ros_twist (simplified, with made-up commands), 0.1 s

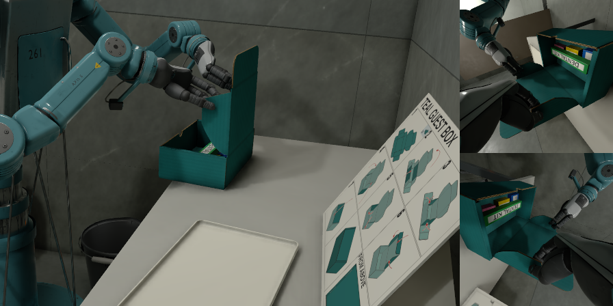R 546 -70 178, 89 -19 -42, 21 98 0, 0, tips 16 44 121, 20 55 123, 3 56 123. L 570 137 178, 91 -3 -42, 3 100 0, 0, tips 15 -46 121, 20 -57 124, 4 -58 123. Camera 746 -1101 456, -14 93 -34, 98 17 7

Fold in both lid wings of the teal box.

right_twist: {linear: {x: -0.077, y: 0.004, z: -0.071}, angular: {x: -0.05, y: -0.12, z: -0.01}}
right_gripper: {position: 0.000}
right_thumb: {thumb_x: 0.000, thumb_y: 0.000, thumb_z: 0.000}
right_index: {index_x: -0.003, index_y: -0.011, index_z: -0.007}
right_middle: {middle_x: 0.003, middle_y: -0.013, middle_z: -0.004}
left_twist: {linear: {x: -0.078, y: 0.027, z: -0.072}, angular: {x: -0.01, y: -0.13, z: -0.05}}
left_gripper: {position: 0.000}
left_thumb: {thumb_x: 0.000, thumb_y: 0.000, thumb_z: 0.000}
left_index: {index_x: 0.000, index_y: 0.000, index_z: 0.000}
left_middle: {middle_x: 0.000, middle_y: 0.000, middle_z: 0.000}
